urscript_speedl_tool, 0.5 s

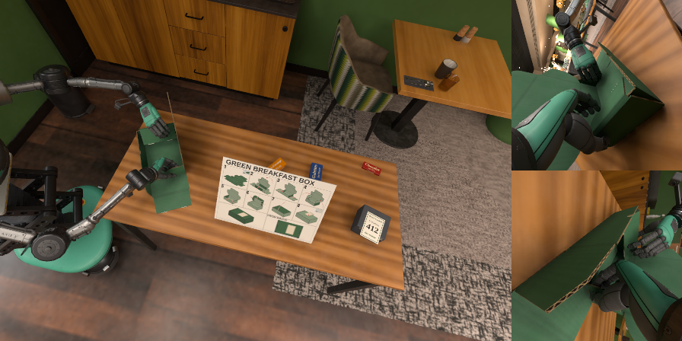R -281 1042 541, 65 75 15, -37 14 92, 0, tips 15 41 124, 23 54 126, 4 52 124, -13 49 122, -28 50 109. L -352 999 742, 48 88 2, -30 14 94, 52, tips 14 -12 124, 22 -77 126, 4 -80 125, -12 -81 122, -28 -83 109. Base. Camera 1065, 8 87 48, 100 -9 0

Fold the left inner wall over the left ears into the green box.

speedl(in_tool([0.000, 0.000, 0.000, 0.00, 0.00, 0.00]), a=5) # right
rq_move(255) # right
set_thumb([0.000, 0.000, 0.000]) # right
set_index([0.000, 0.000, 0.000]) # right
set_middle([0.000, 0.000, 0.000]) # right
set_ring([0.000, 0.000, 0.000]) # right
set_little([0.000, 0.000, 0.000]) # right
speedl(in_tool([0.009, 0.003, 0.021, -0.17, -0.10, 0.03]), a=5) # left
rq_move(130) # left
set_thumb([0.001, -0.002, 0.000]) # left
set_index([-0.002, -0.007, -0.001]) # left
set_middle([0.000, 0.000, 0.000]) # left
set_ring([0.000, 0.000, 0.000]) # left
set_little([0.000, 0.000, 0.000]) # left
set_base([0.000, 0.000, 0.000])
